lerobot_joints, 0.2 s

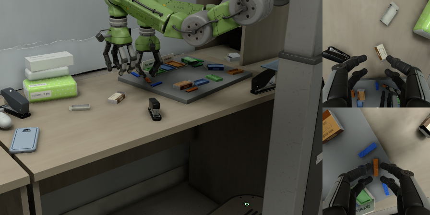R joints -35 18 33 47 138 121 115, 498 99 52, 0 0 -100, 52 85 0, 18, tips 18 -17 147, 18 17 147, -18 17 147, -18 -17 147. L joints 13 -25 74 62 123 144 -75, 449 288 124, 0 0 -100, 100 -8 0, 44, tips 18 30 147, 18 -29 147, -18 -29 147, -18 29 147. Torso joints 701. Base. Camera -676 1314 625, 62 -68 -39, -74 -67 1
{"right_j1.pos": -35.5, "right_j2.pos": 17.6, "right_j3.pos": 33.1, "right_j4.pos": 47.0, "right_j5.pos": 138.4, "right_j6.pos": 121.0, "right_j7.pos": 115.3, "right_grip.pos": 14, "right_thumb_x.pos": 18.4, "right_thumb_y.pos": -16.9, "right_thumb_z.pos": 146.7, "right_index_x.pos": 18.4, "right_index_y.pos": 16.9, "right_index_z.pos": 146.7, "right_middle_x.pos": -18.4, "right_middle_y.pos": 16.9, "right_middle_z.pos": 146.7, "right_ring_x.pos": -18.4, "right_ring_y.pos": -16.9, "right_ring_z.pos": 146.7, "left_j1.pos": 13.5, "left_j2.pos": -24.8, "left_j3.pos": 73.8, "left_j4.pos": 61.9, "left_j5.pos": 122.9, "left_j6.pos": 143.9, "left_j7.pos": -75.3, "left_grip.pos": 35, "left_thumb_x.pos": 18.4, "left_thumb_y.pos": 30.3, "left_thumb_z.pos": 147.0, "left_index_x.pos": 18.4, "left_index_y.pos": -29.5, "left_index_z.pos": 146.6, "left_middle_x.pos": -18.4, "left_middle_y.pos": -29.5, "left_middle_z.pos": 146.6, "left_ring_x.pos": -18.4, "left_ring_y.pos": 29.5, "left_ring_z.pos": 146.6, "t1.pos": 701.3, "forward.pos": 0.0, "left.pos": 0.0, "turn_left.pos": 0.0}

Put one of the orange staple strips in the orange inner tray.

{"right_j1.pos": -35.7, "right_j2.pos": 17.6, "right_j3.pos": 31.5, "right_j4.pos": 47.3, "right_j5.pos": 139.8, "right_j6.pos": 118.7, "right_j7.pos": 116.8, "right_grip.pos": 14, "right_thumb_x.pos": 18.4, "right_thumb_y.pos": -17.0, "right_thumb_z.pos": 146.9, "right_index_x.pos": 18.4, "right_index_y.pos": 17.2, "right_index_z.pos": 146.8, "right_middle_x.pos": -18.4, "right_middle_y.pos": 17.2, "right_middle_z.pos": 146.8, "right_ring_x.pos": -18.4, "right_ring_y.pos": -17.2, "right_ring_z.pos": 146.8, "left_j1.pos": 13.5, "left_j2.pos": -24.7, "left_j3.pos": 73.8, "left_j4.pos": 61.9, "left_j5.pos": 122.9, "left_j6.pos": 143.8, "left_j7.pos": -75.3, "left_grip.pos": 34, "left_thumb_x.pos": 18.4, "left_thumb_y.pos": 30.3, "left_thumb_z.pos": 147.1, "left_index_x.pos": 18.4, "left_index_y.pos": -29.7, "left_index_z.pos": 146.7, "left_middle_x.pos": -18.4, "left_middle_y.pos": -29.7, "left_middle_z.pos": 146.7, "left_ring_x.pos": -18.4, "left_ring_y.pos": 29.7, "left_ring_z.pos": 146.7, "t1.pos": 701.3, "forward.pos": -0.2, "left.pos": -0.1, "turn_left.pos": 0.0}
